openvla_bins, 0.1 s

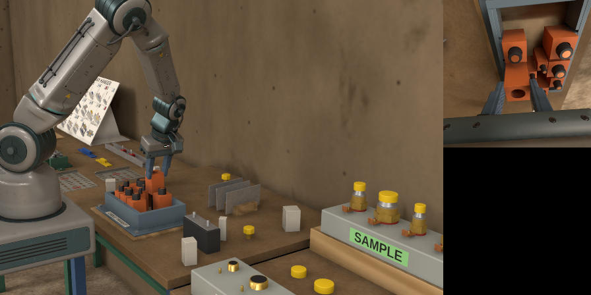R -183 71 1691, -21 83 52, -83 14 -55, 39. Base. Camera 629, 1 -97 -26

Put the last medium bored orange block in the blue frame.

128 135 129 128 128 128 66 128 128 128
